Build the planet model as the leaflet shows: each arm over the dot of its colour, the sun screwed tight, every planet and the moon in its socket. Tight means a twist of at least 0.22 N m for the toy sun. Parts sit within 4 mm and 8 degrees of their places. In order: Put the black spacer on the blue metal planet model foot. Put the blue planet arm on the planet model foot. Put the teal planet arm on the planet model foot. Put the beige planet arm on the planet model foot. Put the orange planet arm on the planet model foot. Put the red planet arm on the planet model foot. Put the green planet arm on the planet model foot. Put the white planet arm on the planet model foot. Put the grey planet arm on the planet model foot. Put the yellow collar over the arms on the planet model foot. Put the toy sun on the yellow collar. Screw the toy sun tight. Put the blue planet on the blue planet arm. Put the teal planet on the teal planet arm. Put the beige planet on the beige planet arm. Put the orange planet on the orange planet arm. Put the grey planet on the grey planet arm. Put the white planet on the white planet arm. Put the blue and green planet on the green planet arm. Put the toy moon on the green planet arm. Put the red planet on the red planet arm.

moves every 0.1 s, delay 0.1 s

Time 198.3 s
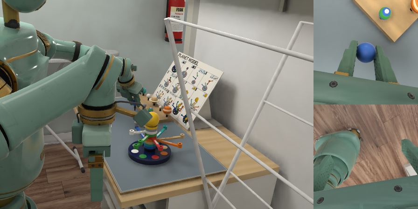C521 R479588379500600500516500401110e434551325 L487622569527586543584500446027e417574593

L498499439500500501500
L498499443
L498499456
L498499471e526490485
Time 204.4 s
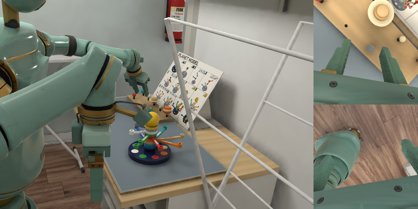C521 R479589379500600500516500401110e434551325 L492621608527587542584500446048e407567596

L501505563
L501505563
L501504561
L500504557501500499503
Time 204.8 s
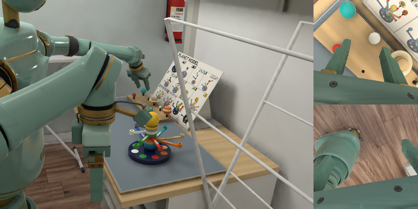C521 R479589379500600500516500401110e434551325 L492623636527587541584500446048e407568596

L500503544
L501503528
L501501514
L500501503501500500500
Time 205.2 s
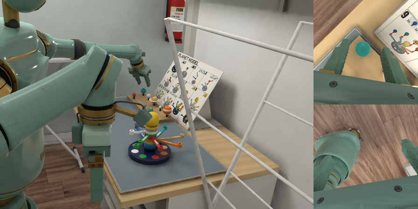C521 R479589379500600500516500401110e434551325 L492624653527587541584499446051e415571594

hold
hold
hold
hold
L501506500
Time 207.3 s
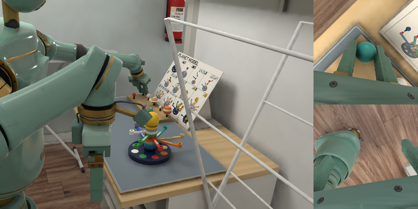C521 R479589379500600500516500401110e434551325 L493636653527586543585500447028e418575592

hold
L500494500
L500486500
L499474500
L500465496499500500500
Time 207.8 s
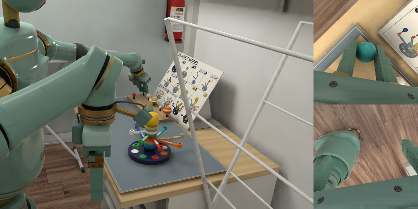C521 R479589379500600500516500401110e434551325 L493633653527586543584500446028e417574592

L503466482e490484506
L507473465e488486506
L510486451
L512497442
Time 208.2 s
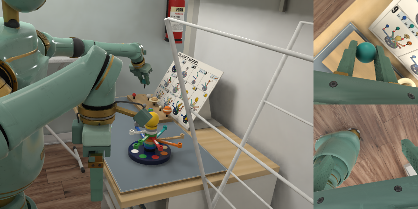C521 R479589379500600500516500401110e434551325 L494619645527586543585500447028e413568595

L512501439499500501500
L512502438
L512502439
L512501438
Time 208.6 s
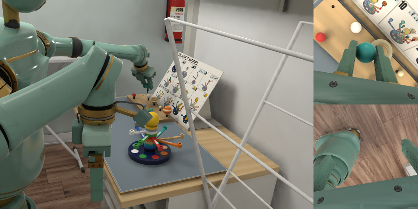C521 R479589379500600500516500401110e434551325 L500618620527586543585500447028e412569595

L513501438
L513502438
L513501437
L512501438
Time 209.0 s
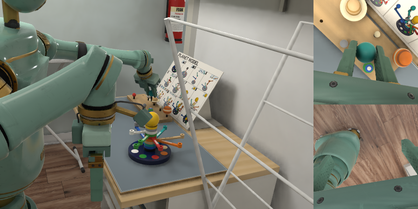C521 R479589379500600500516500401110e434551325 L505619593527586542585500447028e421573591

L512501438e534507481
L512501439
L512500440
L512500441499500501500
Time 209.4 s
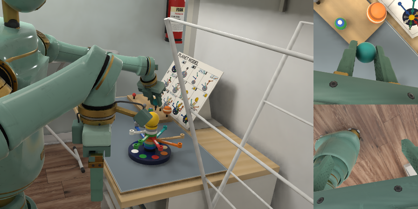C521 R479589379500600500516500401110e434551325 L511619566527586542585500447028e436577583

L512500441
L511500446
L508500458
L504500473
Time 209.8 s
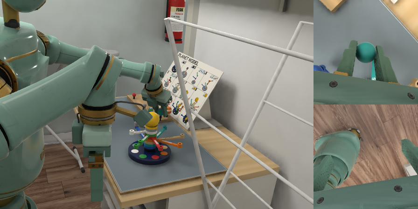C521 R479589379500600500516500401110e434551325 L516619540526587542585500447028e451578569

L502500486
hold
hold
L499499501
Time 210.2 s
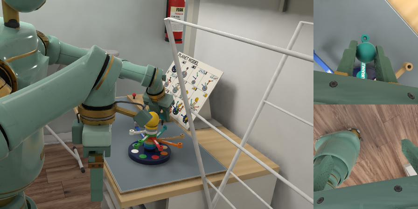C521 R479589379500600500516500401110e434551325 L517620533526587542585500447028e456578564

hold
L501500502
L502501504
L502501505
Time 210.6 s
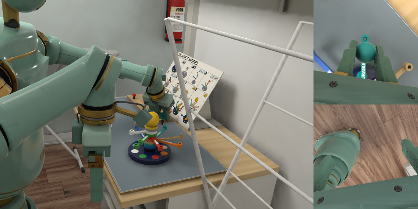C521 R479589379500600500516500401110e434551325 L517620533526587542585500447028e455578564

L502500506
L502500505
L503501505
L503501505
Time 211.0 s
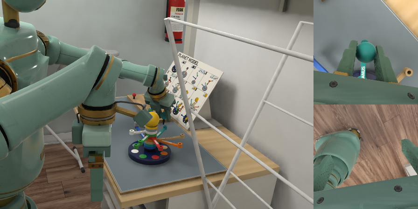C521 R479589379500600500516500401110e434551325 L519620535526587542585500447028e455579565

L502500505
L502500504
L502501504
L502502504
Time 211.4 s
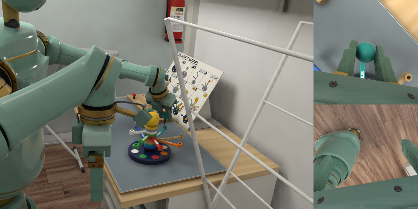C521 R479589379500600500516500401110e434551325 L520621538526587542585500447028e454579565

L501504503
L500505501
L500505500
L499505500
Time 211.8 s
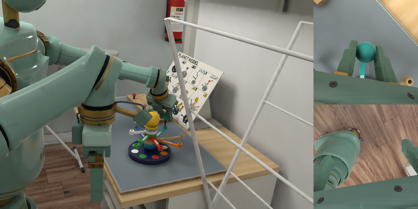C521 R479589379500600500516500401110e434551325 L521622539526587542585500447028e454580565

L499505500
L499506500
L500506500
L500505500
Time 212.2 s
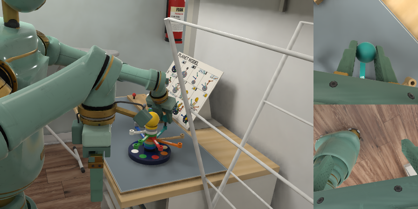C521 R479589379500600500516500401110e434551325 L521625539527587541585500447028e453581565

L499504500
hold
hold
L500500500500500500500
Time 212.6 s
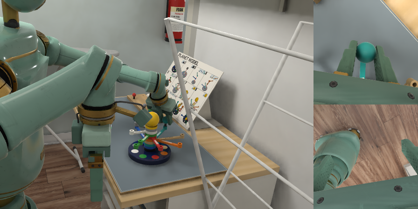C521 R479589379500600500516500401110e434551325 L521626539527587542585500447028e453582565

hold
hold
hold
L500500500500500500515
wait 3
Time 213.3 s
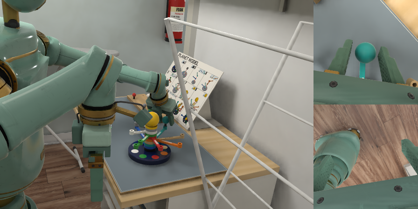C521 R479589379500600500516500401110e434551325 L521626539527587542585500447043e453582565

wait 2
L499489501
L498478504500500501503
L496473516500499501500
L494475532500496500506
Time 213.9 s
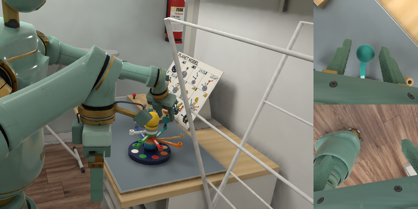C521 R479589379500600500516500401110e434551325 L520620540526587542584500446046e454580566

L493487548500494500500
L491501558500494500505
L490508562500493500500
L490508562501493500506
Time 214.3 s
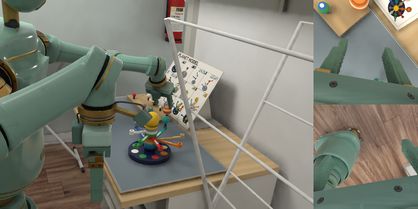C521 R479589379500600500516500401110e434551325 L517617562523587544589500454057e446576576

L490507561501493500500
L489507562500493500505
L489507561500493499500
L490507562501493499506
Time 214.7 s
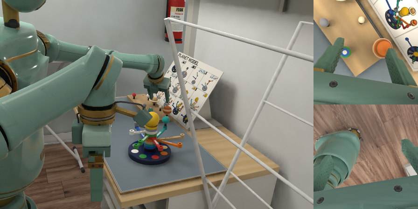C521 R479589379500600500516500401110e434551325 L513620589517587546593501464068e435575584

L490507560501494500500
L490507556501494500500
L493505542500495499500
L495503528500497499500
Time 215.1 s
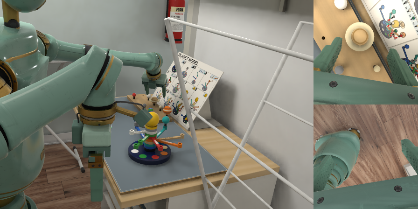C521 R479589379500600500516500401110e434551325 L508624615512587548596501473074e429575587

L498501513
L499500503
hold
hold
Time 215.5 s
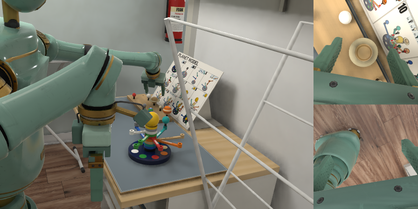C521 R479589379500600500516500401110e434551325 L508624620512587548597500475074e429574588

L500506499
L500513499501499500500
L500518499
L500520499
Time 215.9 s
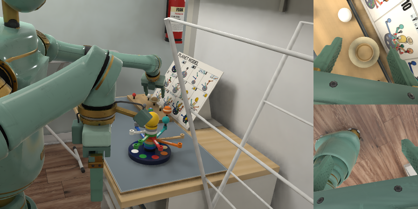C521 R479589379500600500516500401110e434551325 L508628620512586549597501476074e429576587

L500518499
L500513499
L499507499
hold
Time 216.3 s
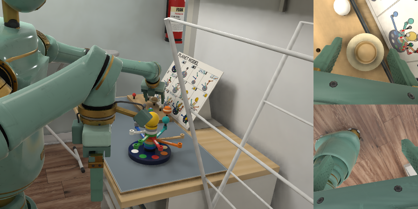C521 R479589379500600500516500401110e434551325 L508635619512586549597501476074e430578586

hold
hold
L500499500500500499460
L500499500500500499460
L500499500500500500460
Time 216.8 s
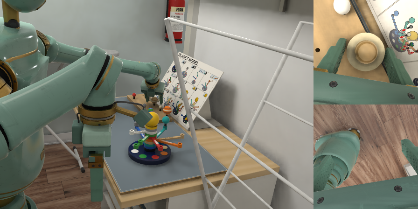C521 R479589379500600500516500401110e434551325 L508635619512586549597500476055e430579586

L500499500500500500490
L500500500500500500490
L499500500500500500490
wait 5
L500494500
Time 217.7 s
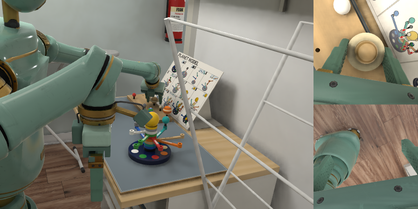C521 R479589379500600500516500401110e434551325 L508635619512586549597500476054e429579586

L500486500
L500475499
L501468494
L505472476
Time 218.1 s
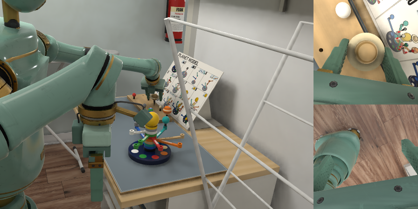C521 R479589379500600500516500401110e434551325 L508629619513586549597500476054e429577587

L509481458
L513486447500500501500
L514488442e522498488
L514489440
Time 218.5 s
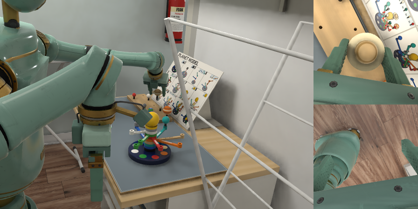C521 R479589379500600500516500401110e434551325 L511620603513586549597500475054e433575585

L513489440
L513489439499500501500
L514489439
L514489441
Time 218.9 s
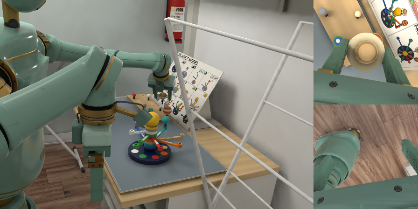C521 R479589379500600500516500401110e434551325 L517615577513586549597500475054e444574578

L513489441
L513489441
L513488440
L513488440
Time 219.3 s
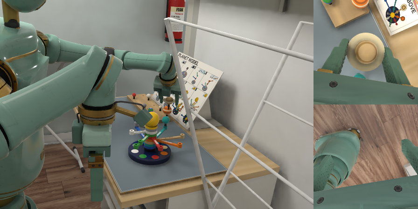C521 R479589379500600500516500401110e434551325 L523610551512587549597500475054e457571565

L513489441e526479459
L513490442
L513493443
L511509449
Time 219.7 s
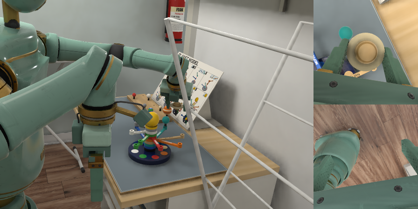C521 R479589379500600500516500401110e434551325 L529606525512587549597500476054e469563546

L509524460
L505528477
L502524491
L500515499
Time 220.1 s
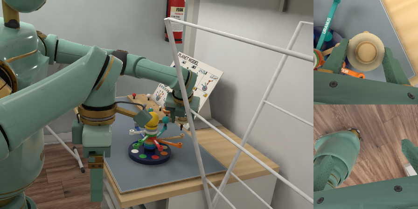C521 R479589379500600500516500401110e434551325 L533613507512587549597501476054e473567528

hold
hold
hold
hold
hold
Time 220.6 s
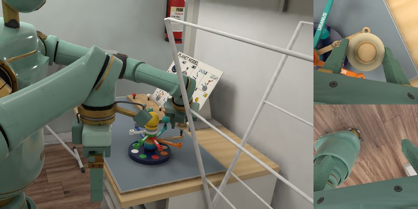C521 R479589379500600500516500401110e434551325 L534617507512587548597500475054e472569528

L499500501
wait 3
L500499501
L500499504
L501500506
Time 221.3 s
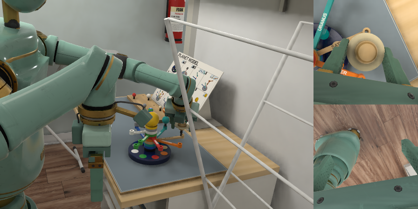C521 R479589379500600500516500401110e434551325 L534617507512587548597500475054e472569528

L501500506
L501500505
L501500505
L501500506
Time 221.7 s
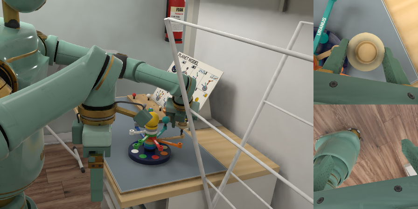C521 R479589379500600500516500401110e434551325 L534617510512587548597500475054e472569529

L500500506
L500500505
L501500505
L501500505
